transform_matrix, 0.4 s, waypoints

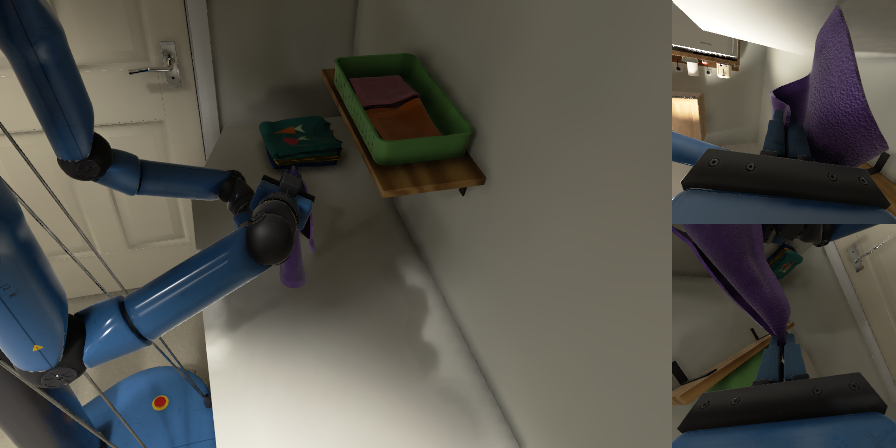R 458 51 1158, 34 90 -28, -85 42 31, 9. L 437 60 955, 34 -93 -11, 94 34 2, 7. Base. Camera 304 -658 1759, 24 68 -70, 96 -27 7
right matrix: -0.395 -0.854 0.338 0.458 -0.139 0.419 0.897 0.051 -0.908 0.308 -0.284 1.158; gripper: 0.009
left matrix: -0.017 0.940 0.339 0.437 0.107 0.339 -0.935 0.060 -0.994 0.020 -0.106 0.955; gripper: 0.007
base: 0.000 0.000 0.000

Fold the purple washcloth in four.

right matrix: -0.523 -0.722 0.453 0.454 -0.120 0.589 0.799 0.044 -0.844 0.364 -0.395 1.156; gripper: 0.005
left matrix: -0.016 0.948 0.318 0.435 0.174 0.315 -0.933 0.072 -0.985 0.040 -0.170 0.961
